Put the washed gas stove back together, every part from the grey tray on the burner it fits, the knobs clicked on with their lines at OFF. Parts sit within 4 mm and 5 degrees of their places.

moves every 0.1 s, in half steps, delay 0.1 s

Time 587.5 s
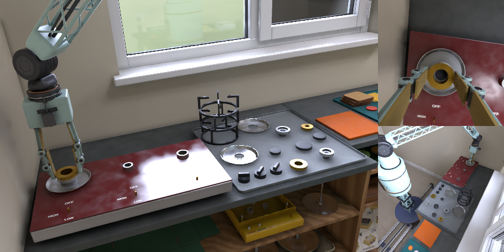C525 R395634471500600500595500531066e487479447

hold
hold
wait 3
R503476503
R511454504
R537442510
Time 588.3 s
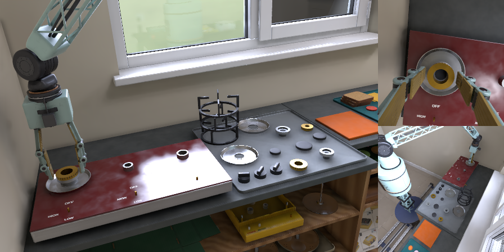C525 R395633471500600500595500531080e487478447

R569452518
R594470526
R608482530499500498494
R611496530
R611502530
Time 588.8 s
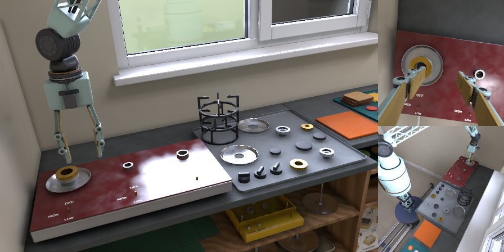C525 R413623476498600501595502531080e495455451

R611504530
R611506530
R614508530
R611508530
R611508530
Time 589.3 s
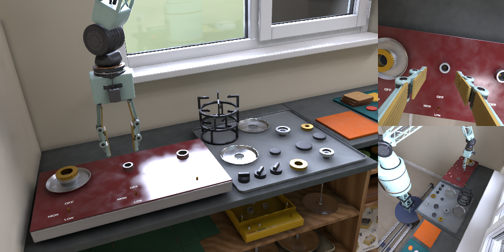C525 R442624483497600501595502531074e505441459

R611508530
R612508529
R611508530
R608506530
R611508530
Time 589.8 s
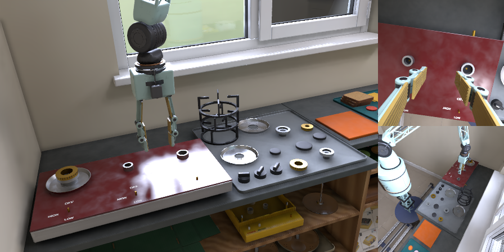C525 R470625491498600500595502531074e514433470

R611508530
R611508530
R611506530
R610508528
R610508528
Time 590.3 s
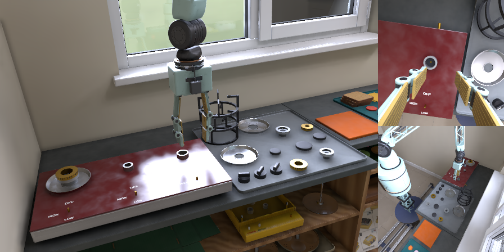C525 R499627499498600500595502531074e525428483

R610508528
R611508530
R610508528
R610506528
R608506530
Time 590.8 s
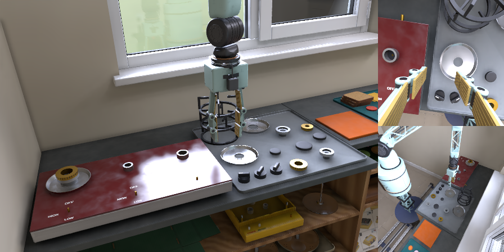C525 R527629506499600501595501531074e537427498

R611506533
R611508533
R611508533
R612508531
R614508530
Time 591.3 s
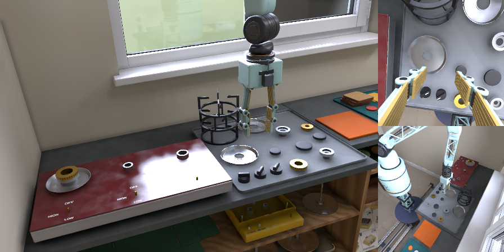C525 R558631515498600500595502531074e560429520

R611508530
R611512530
R608520532
R604532531
R593540527
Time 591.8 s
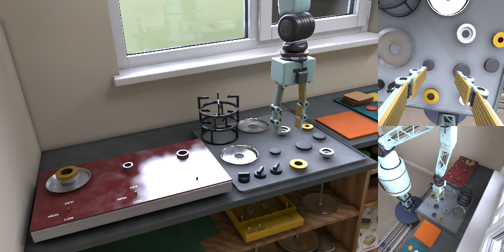C525 R584633521498600500595502531074e580432534

R565546519
R535542510
R511528504
hold
hold
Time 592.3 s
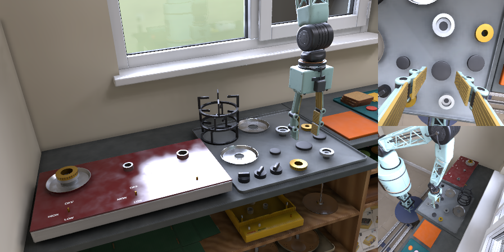C525 R598643525499600500595502531074e593442545

hold
R500524500
R500544500
R498552501
R500540500500500500478
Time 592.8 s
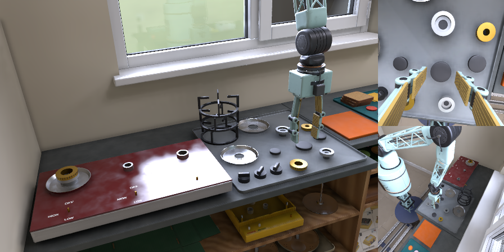C525 R598648525500600500595500531074e591447547

R500524500
R500514500
hold
hold
hold
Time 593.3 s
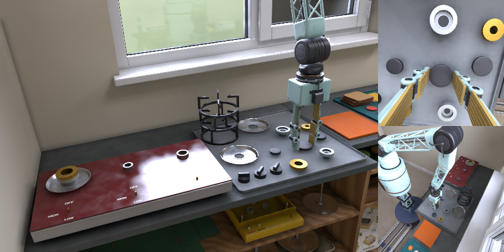C525 R598654525500600500595500531059e590454549

R500500500500500500493
hold
hold
R489478496
R474456493
R443444485
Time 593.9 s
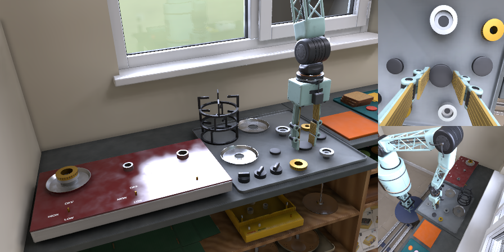C525 R598653525499600500595501531058e590453549

R414450478
R393462472499500498500
R388470471
R386480470
R386484470
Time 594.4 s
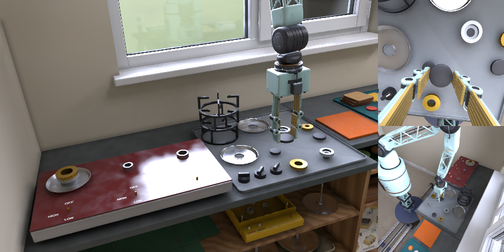C525 R576641519501600501595498531058e567439532

R386484470
R388486471
R386486473
R386486473
R387486474
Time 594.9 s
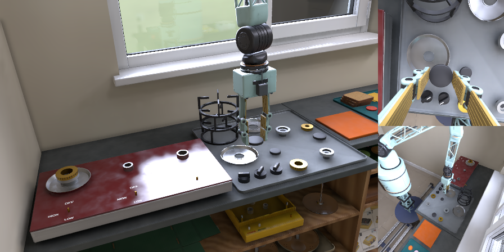C525 R547637511501600500595499531058e545434512

R387486474
R387486474
R387484474
R384484474
R382484471
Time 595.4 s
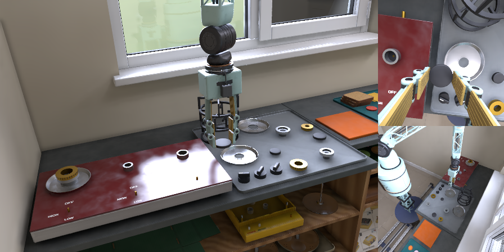C525 R518634504501600499595499531058e530432494

R383486470
R386486470
R386486470
R386486470
R385486468
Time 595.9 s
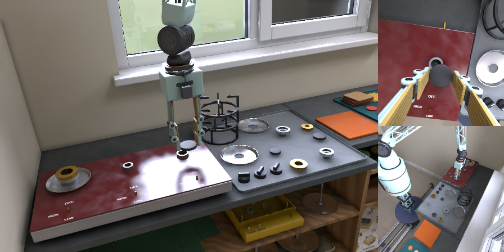C525 R488630496502600500595498531058e518433477

R383486470
R385486471
R385486471
R386486470
R386486470
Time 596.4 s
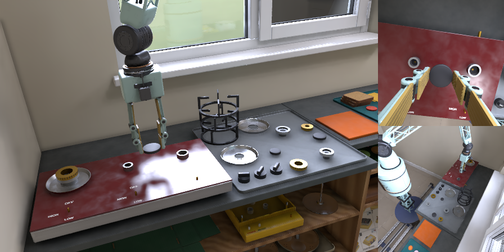C525 R458626488502600500595498531058e509438465

R386486470
R385486471
R385488471
R385486471
R386492470
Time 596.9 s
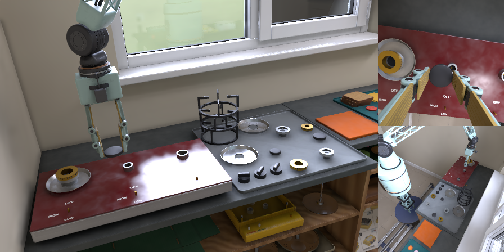C525 R429622480502600500595498531058e500448455

R385496471
R388510471
R397522477
R426536483
R458540491
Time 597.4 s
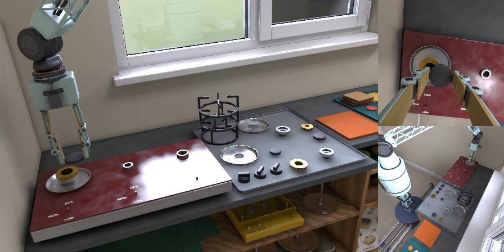C525 R401622472503600500595497531058e490468447

R485528497
hold
R503502503
hold
hold
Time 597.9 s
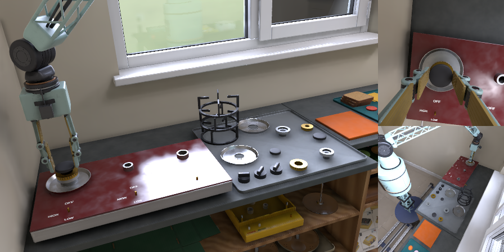C525 R395628471500600500595500531058e488475446

hold
R500500500
R500504500
R500508500
R500510500
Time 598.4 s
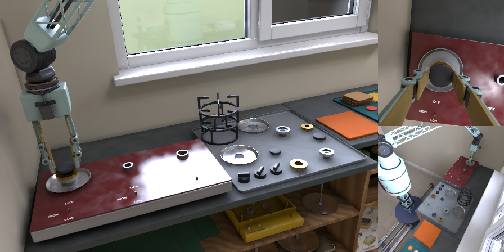C525 R395629471500600500595500531058e488475447

R500512500
R500512500
R500508500
hold
hold
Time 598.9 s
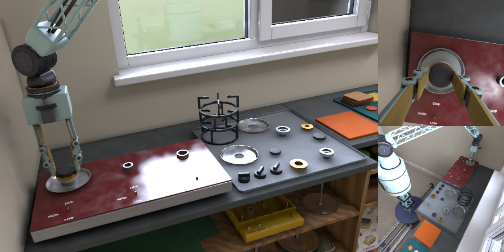C525 R395631471500600500595500531058e487477447

R500502500500500500513
hold
hold
hold
hold
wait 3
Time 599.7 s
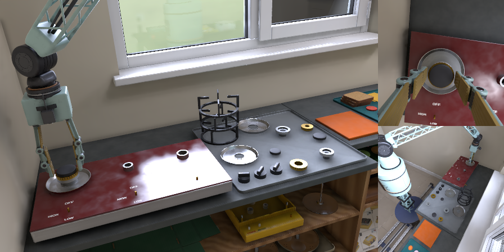C525 R395632471500600500595500531072e487478447

R504476502
R511452507
R533434524
R559440542500502500500
R580452558499504498500
R591462562499506498540
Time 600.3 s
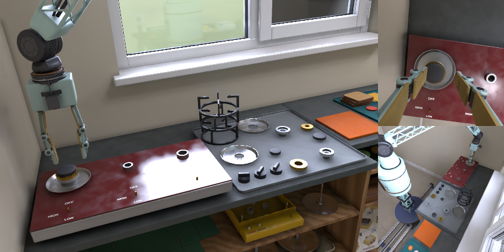C525 R401621475499600501595501531072e492464449

R595476567499508496540
R596484568499510496540
R596486568499512496540
R596488568499512496540
R596486568499512496540
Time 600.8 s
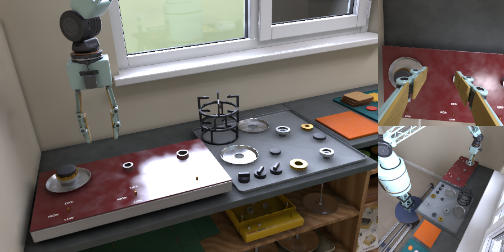C525 R427614494498600500598502522078e506443464

R596486568500512497540
R599488569502512496540
R595486567502510496540
R593488568501512494540
R595488570499512496534
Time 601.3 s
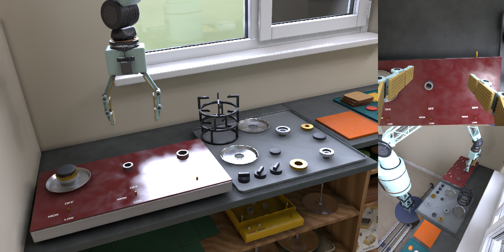C525 R450611509498600500599502513142e516434474

R596488568499512496500
R596488568500512497500
R595486567500512497500
R595486567502512496500
R595486570502512496500
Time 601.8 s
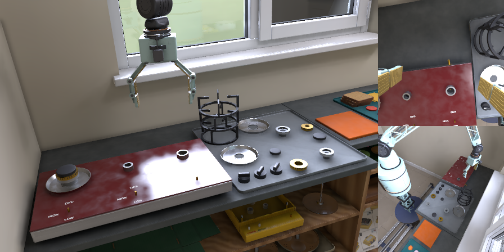C525 R474607527498600500600502502176e530426487

R596488568500512497500
R596488568500512497500
R596488568500510497500
R595490567502510496500
R595498567502508496500
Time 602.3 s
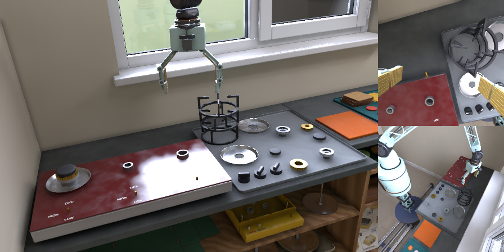C525 R498604544498600500600502492176e546420500

R591510565500506497500
R584520560
R560534544
R533540524
R511528507
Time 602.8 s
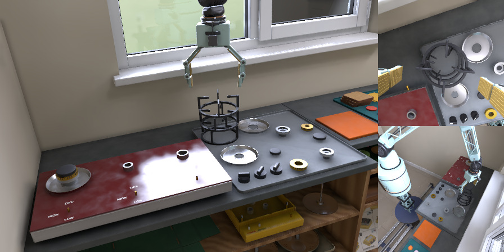C525 R520607560498600499599502488176e559421513

hold
hold
R500500500
R500504500
R500518500502496499500
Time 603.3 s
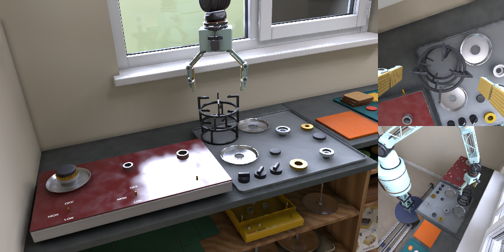C525 R522611561499600500599501488176e558424514

R500534500502492499500
R500548500500490500500
R500546500500492500500
R500538500
R500526500501498502480
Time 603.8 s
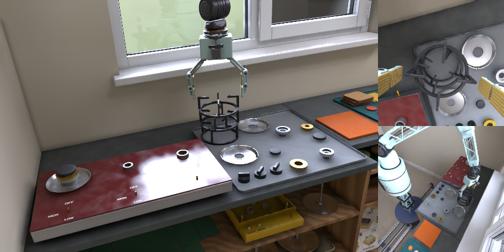C525 R522619561500600500600500494176e555430517

R500514500
R500508500
hold
R500504500
hold
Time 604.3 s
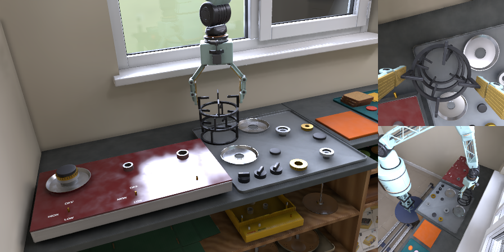C525 R522623561500600500600500495163e554433519

R500504500500500500492
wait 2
R500480500
R497456497
R481436487
R461434472
R434454456499502498500
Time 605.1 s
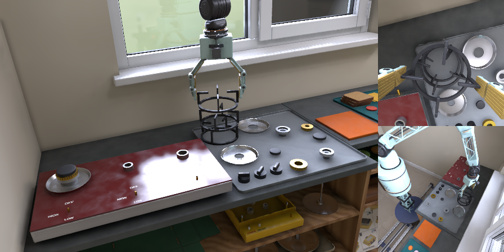C525 R521615560499600501600501495163e556427515

R417472441499504498500
R405492433499506498500
R405502433500506500500
R405506433500508503500
R405510433498510504500
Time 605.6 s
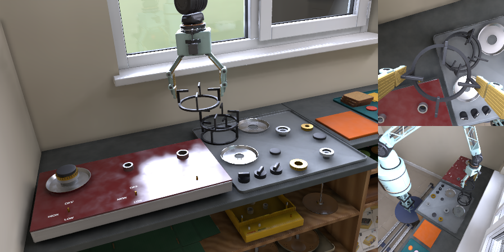C525 R500609546502600501600498490163e543424502

R406508435498510504500
R406508435500510503500
R406508435500510503500
R408508434500510503500
R406508435498510504500
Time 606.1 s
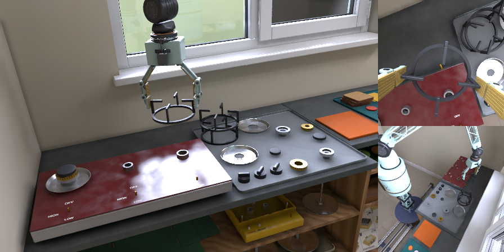C525 R476612528502600501598499481163e528430489

R406508435498510504500
R406510435500510503500
R406510435500510503500
R405508433501510504500
R406508435499510506500
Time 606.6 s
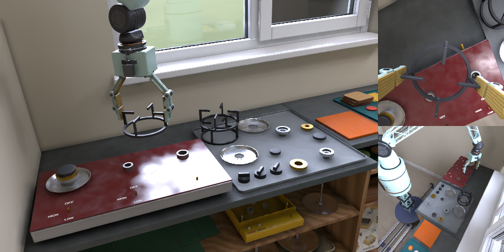C525 R452615511502600500596498471163e515437476

R406510435499510506500
R406508435498510504500
R405510433500510503500
R406508435500512503500
R406510435501510504500
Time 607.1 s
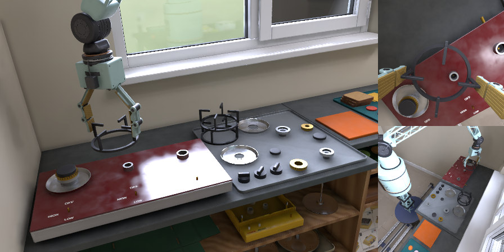C525 R428617494502600500593498462163e503448463

R406512435499508506500
R408518436499508506500
R410528439
R418542446
R433554454501502504500
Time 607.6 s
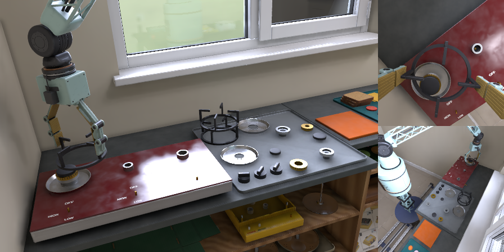C525 R405622477502600500589498455163e492464451

R458558472
R484550490499500506500
R497528503
R501506504
hold
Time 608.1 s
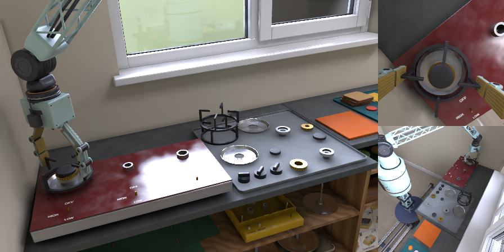C525 R395634471500600500589500454163e487480446

hold
R502502499
R502506499
R502508499
R500508500
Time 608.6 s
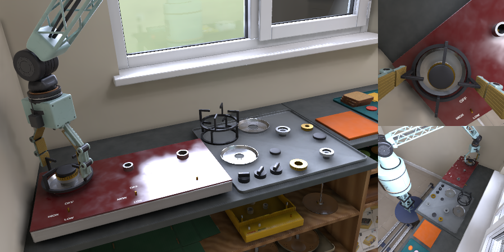C525 R395635471500600500589500454163e487480447

R500508500
R500512500
R501512502
R500510500
R500504500
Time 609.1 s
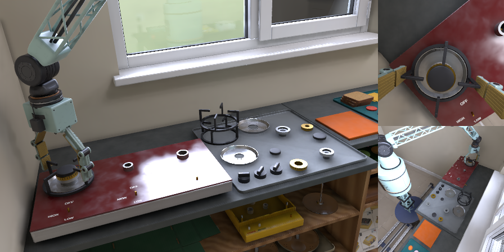C525 R395638471500600500589500454163e486482447

hold
hold
R500502500500500500513
hold
hold
hold
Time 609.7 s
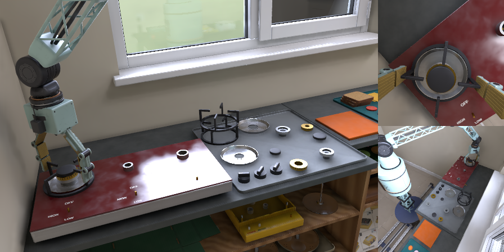C525 R395639471500600500589500454164e486483447

hold
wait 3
R500474500
R501448502
R511424504
R528426508
